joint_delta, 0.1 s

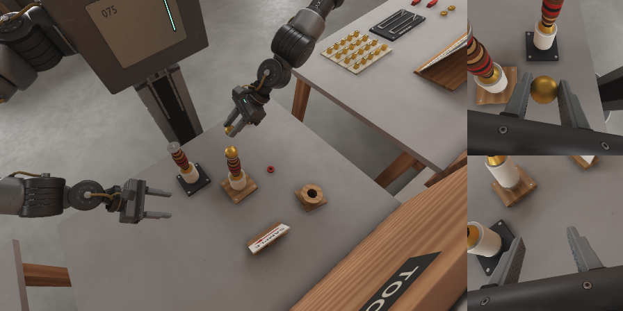R joints 77 63 -110 122 -20 -10 -110, 457 -219 138, 32 63 -71, 89 -45 0, 54. L joints 95 38 -118 123 -25 7 -112, 392 67 205, -16 -68 -71, -97 23 0, 33. Torso joints 747. Base. Camera 788 -123 756, -48 22 -85, 57 81 -11

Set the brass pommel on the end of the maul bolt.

R497500499498503500497500 L534410533487495540544467 T502 B500500500
